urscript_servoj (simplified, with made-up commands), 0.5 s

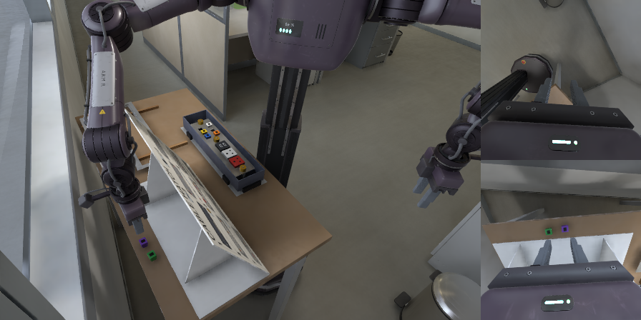R joints 69 50 -100 72 -61 -5 -22, 496 -355 137, -1 0 -100, -72 -69 1, 38. L joints 104 83 -124 119 -71 -8 34, 348 367 264, 0 0 -100, 100 0 0, 38. Torso joints 940. Base. Camera 919 -41 830, -72 -8 -69, -17 98 6
right: servoj([1.1986, 0.8782, -1.7398, 1.2510, -1.0690, -0.0838, -0.3878])
right: rq_move(167)
left: servoj([1.8157, 1.4534, -2.1686, 2.0772, -1.2437, -0.1435, 0.5903])
left: rq_move(167)
set_torso([0.940])
set_base([0.000, 0.000, 0.0000])

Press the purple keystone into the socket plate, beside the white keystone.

right: servoj([1.0558, 0.7689, -1.7721, 1.0556, -0.9074, -0.0597, -0.4681])
set_base([0.000, 0.000, -0.0001])
